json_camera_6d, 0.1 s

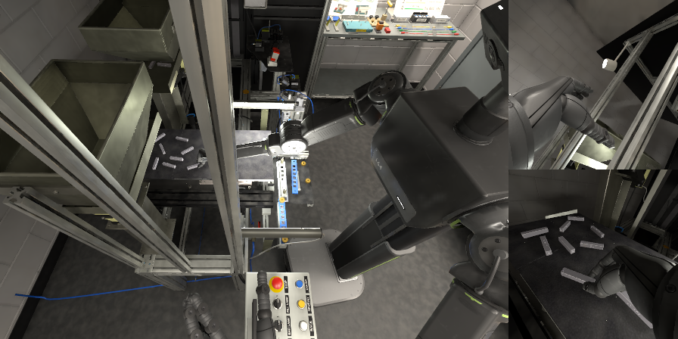R -257 -26 1070, -49 62 61, -35 -78 52, 1, tips 13 28 105, 14 48 105, 6 37 59, -8 34 52, -18 33 48. L -29 156 300, -31 -86 41, 82 -3 57, 81, tips 13 10 103, 18 -89 104, 3 -89 105, -11 -90 102, -24 -88 86. Base. Camera 1793, 2 -56 -83
{"right": {"position": [-0.257, -0.026, 1.070], "rotation": [-0.801, -0.038, -0.598, -0.350, -0.781, 0.518], "gripper": 0.001, "thumb": [0.013, 0.028, 0.105], "index": [0.014, 0.048, 0.105], "middle": [0.006, 0.037, 0.059], "ring": [-0.008, 0.034, 0.052], "little": [-0.018, 0.033, 0.048]}, "left": {"position": [-0.029, 0.156, 0.300], "rotation": [0.476, -0.509, -0.717, 0.825, -0.025, 0.565], "gripper": 0.081, "thumb": [0.013, 0.010, 0.103], "index": [0.018, -0.089, 0.104], "middle": [0.003, -0.089, 0.105], "ring": [-0.011, -0.090, 0.102], "little": [-0.024, -0.088, 0.086]}, "base": [0.000, 0.000, 0.000]}

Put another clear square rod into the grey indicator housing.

{"right": {"position": [-0.258, -0.027, 1.069], "rotation": [-0.801, -0.038, -0.597, -0.349, -0.781, 0.518], "gripper": 0.000, "thumb": [0.013, 0.041, 0.100], "index": [0.016, 0.036, 0.101], "middle": [0.006, 0.037, 0.056], "ring": [-0.008, 0.034, 0.050], "little": [-0.017, 0.033, 0.046]}, "left": {"position": [-0.030, 0.156, 0.300], "rotation": [0.477, -0.509, -0.717, 0.824, -0.025, 0.566], "gripper": 0.081, "thumb": [0.013, 0.010, 0.103], "index": [0.018, -0.089, 0.104], "middle": [0.003, -0.089, 0.105], "ring": [-0.011, -0.090, 0.102], "little": [-0.024, -0.088, 0.086]}, "base": [0.000, 0.000, 0.000]}
